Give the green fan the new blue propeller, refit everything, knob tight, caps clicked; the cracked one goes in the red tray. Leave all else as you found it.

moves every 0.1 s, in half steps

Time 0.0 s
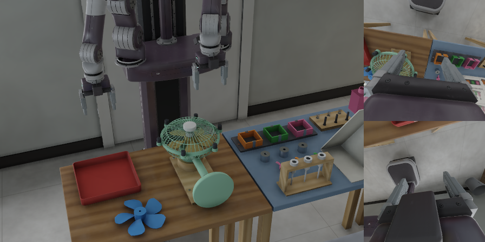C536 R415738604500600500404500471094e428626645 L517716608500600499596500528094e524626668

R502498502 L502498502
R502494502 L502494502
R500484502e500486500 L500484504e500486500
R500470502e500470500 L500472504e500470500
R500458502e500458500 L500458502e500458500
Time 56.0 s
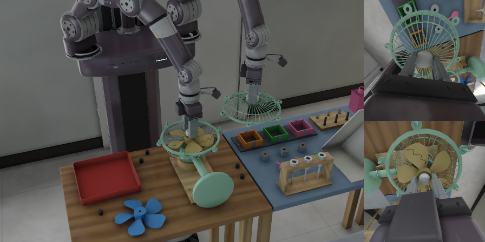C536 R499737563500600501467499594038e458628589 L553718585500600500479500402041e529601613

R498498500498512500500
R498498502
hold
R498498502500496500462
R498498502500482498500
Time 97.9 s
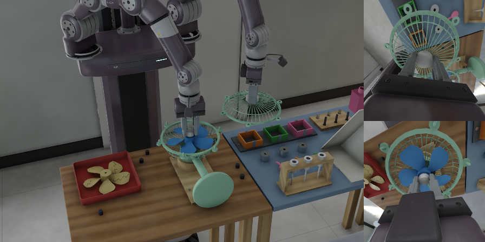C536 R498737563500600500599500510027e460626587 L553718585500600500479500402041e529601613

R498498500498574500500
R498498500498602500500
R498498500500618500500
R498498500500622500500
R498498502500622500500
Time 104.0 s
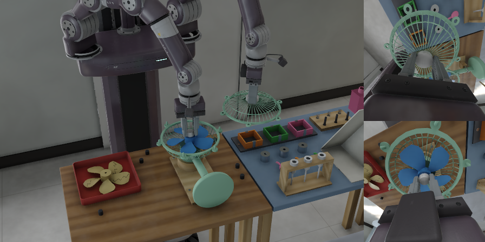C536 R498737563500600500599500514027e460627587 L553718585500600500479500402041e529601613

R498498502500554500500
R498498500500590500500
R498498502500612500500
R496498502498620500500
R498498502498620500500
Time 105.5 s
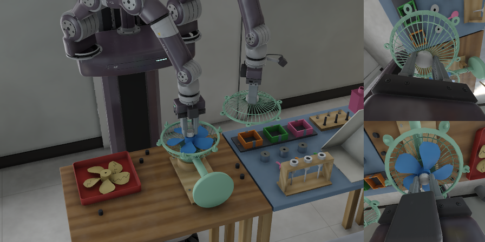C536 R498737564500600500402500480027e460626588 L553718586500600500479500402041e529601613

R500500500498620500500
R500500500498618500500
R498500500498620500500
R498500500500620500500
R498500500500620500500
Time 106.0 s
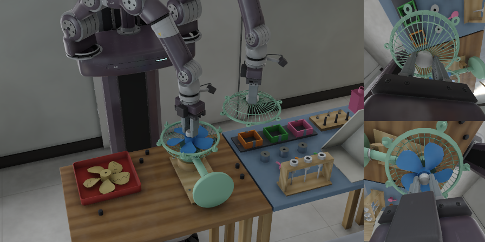C536 R499737564500600500437500578027e460627588 L553718585500600500479500402041e529601613

R498500500500620502500
R498500500500620502500
R498500500500606500500
R498500500500582500500
R498500500500550500500
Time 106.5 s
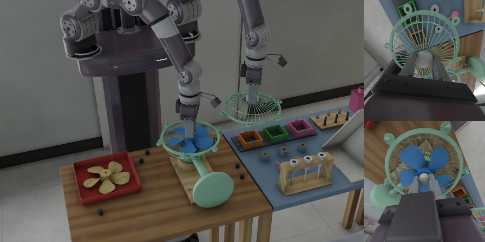C536 R499737563500600500522500597027e461627588 L553718585500600500479500402041e529601613

R498500502500522500500
hold
hold
R498500502500482500511
R498500502500460500500
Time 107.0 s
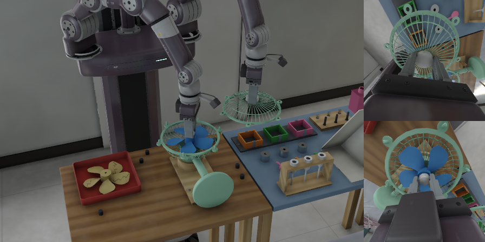C536 R499737563500600500519500598038e461627588 L553718585500600500479500402041e529601613

R498498502500426500500
R496496502500398500500
R496498504500382500500
R496498504500380500500
R496498502502380500500
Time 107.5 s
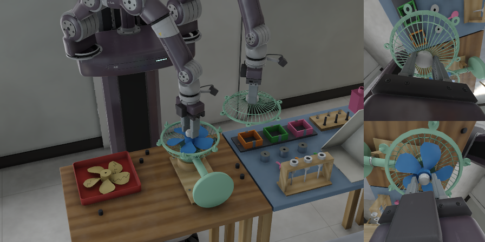C536 R499737564500600500431500572038e461627588 L553718585500600500479500402041e529601613

R496498500502380500500
R496498500500380500500
R496498502500380500500
R496498502502380500500
R496498500502380500500
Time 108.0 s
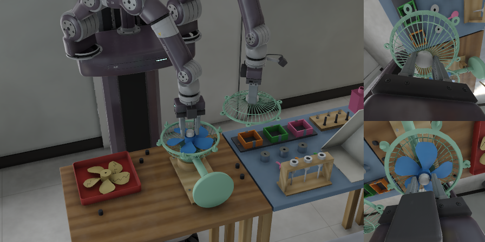C536 R498737564500600500404500471038e460626588 L553718586500600500479500402041e529601613

R496498500500380498500
R496498500500380498500
R498498500500380500500
R498498500500380502500
R498498500500380500500
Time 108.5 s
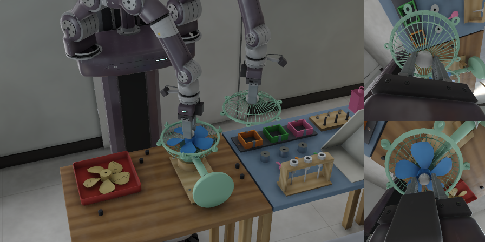C536 R498737563500600500481500402038e460626588 L553718585500600500479500402041e529601613

R498498500500378500500
R498498498500380500500
R498498500500380500500
R500498500500380500500
R500498500500380500500
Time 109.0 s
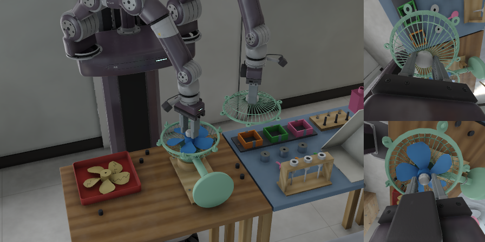C536 R498737563500600500579500439038e460626587 L553718585500600500479500402041e529601613

R500498500502380500500
R500498500502384500500
R498498502500406500500
R498498502500436498500
R498498502500466498500
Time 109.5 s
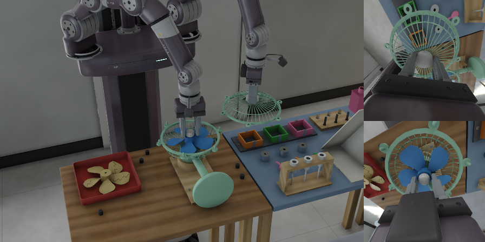C536 R499737563500600500599500517038e461627587 L553718585500600500479500402041e529601613

hold
hold
R498498500500518500463
R498498500500540500500
R496498502500574500500
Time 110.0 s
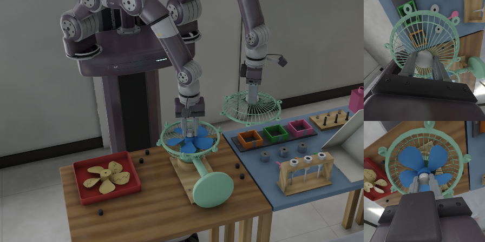C536 R498737563500600500600500499027e460627587 L553718585500600500479500402041e529601613

R498498502498604500500
R496498502498620500500
R498498502500624500500
R498498502500624500500
R498498502498622500500
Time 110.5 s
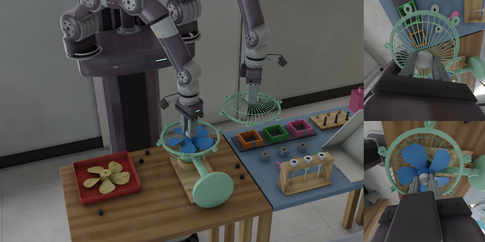C536 R498737563500600500546500411026e460626587 L553717586500600500479500402041e529601613

R498498502498622500500
R498498502498624500500
R500500502498622500500
R500500502498622500500
R500500502498622500500
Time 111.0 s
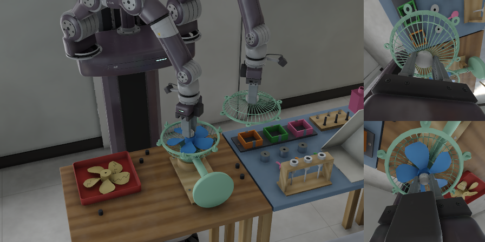C536 R498737564500600501440500420026e460627587 L553717586500600500479500402041e529601613

R500500500498622500500
R500500500498622500500
R500500500498622500500
R500500500498624500500
R500500500498620502500
